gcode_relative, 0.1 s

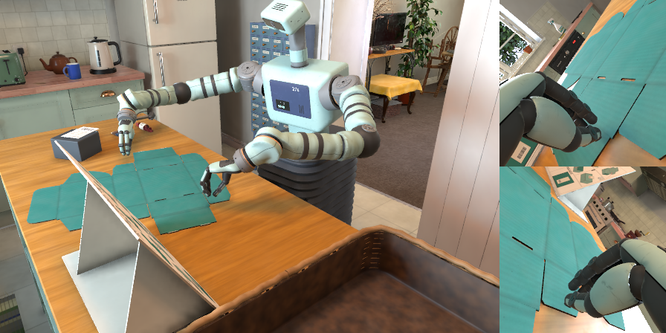R 689 -248 44, 23 23 -94, 67 67 33, 3, tips 13 31 105, 18 47 106, 4 47 105. L 681 182 45, 21 -23 -95, -65 69 -31, 3, tips 13 -31 104, 18 -47 106, 4 -47 105. Base. Camera 1246 878 522, -65 -64 -41, -70 72 -1

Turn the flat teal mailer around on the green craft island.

T1 G91 G1 X-0.2 Y0.3 Z-1.4
T2 G91 G1 X0.0 Y0.5 Z-1.1 A0.0 B0.0 C0.0 S3.1
